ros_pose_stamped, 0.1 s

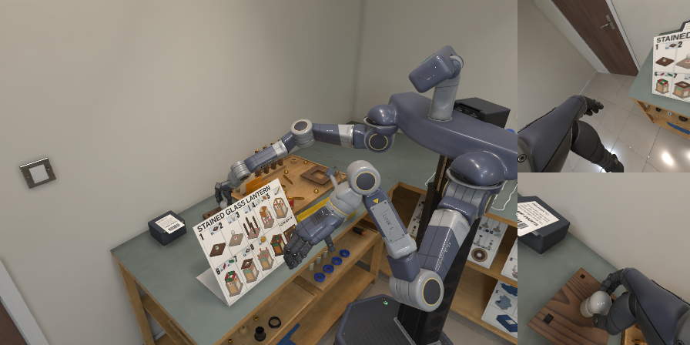R 657 -467 89, 0 1 -100, 49 -87 -1, 36, tips 14 20 124, 24 72 126, 6 71 125, -10 40 58, -22 41 53. L 535 210 363, 0 0 -100, -100 0 0, 96, tips 15 12 123, 21 -106 124, 4 -106 125, -13 -107 122, -28 -104 102. Base. Camera 800 797 963, -21 -84 -49, -96 26 -4
right_pose: {position: {x: 0.6567, y: -0.4674, z: 0.0890}, orientation: {x: -0.967, y: -0.253, z: 0.000, w: 0.003}}
right_gripper: {position: 0.0365}
right_thumb: {thumb_x: 0.0140, thumb_y: 0.0203, thumb_z: 0.1244}
right_index: {index_x: 0.0241, index_y: 0.0721, index_z: 0.1255}
right_middle: {middle_x: 0.0062, middle_y: 0.0714, middle_z: 0.1248}
right_ring: {ring_x: -0.0097, ring_y: 0.0403, ring_z: 0.0582}
right_little: {little_x: -0.0216, little_y: 0.0409, little_z: 0.0527}
left_pose: {position: {x: 0.5346, y: 0.2098, z: 0.3625}, orientation: {x: 0.707, y: -0.707, z: -0.001, w: 0.000}}
left_gripper: {position: 0.0960}
left_thumb: {thumb_x: 0.0150, thumb_y: 0.0120, thumb_z: 0.1231}
left_index: {index_x: 0.0211, index_y: -0.1057, index_z: 0.1242}
left_middle: {middle_x: 0.0040, middle_y: -0.1062, middle_z: 0.1253}
left_ring: {ring_x: -0.0125, ring_y: -0.1069, ring_z: 0.1216}
left_little: {little_x: -0.0281, little_y: -0.1044, little_z: 0.1022}
base: {forward: 0.0000, left: 0.0000, turn_left: 0.000}

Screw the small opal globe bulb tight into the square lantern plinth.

right_pose: {position: {x: 0.6567, y: -0.4679, z: 0.0889}, orientation: {x: -0.987, y: -0.161, z: 0.000, w: 0.003}}
right_gripper: {position: 0.0220}
right_thumb: {thumb_x: 0.0163, thumb_y: 0.0322, thumb_z: 0.1223}
right_index: {index_x: 0.0231, index_y: 0.0667, index_z: 0.1246}
right_middle: {middle_x: 0.0063, middle_y: 0.0676, middle_z: 0.1238}
right_ring: {ring_x: -0.0097, ring_y: 0.0410, ring_z: 0.0565}
right_little: {little_x: -0.0216, little_y: 0.0418, little_z: 0.0510}
left_pose: {position: {x: 0.5350, y: 0.2100, z: 0.3620}, orientation: {x: 0.707, y: -0.707, z: -0.001, w: 0.000}}
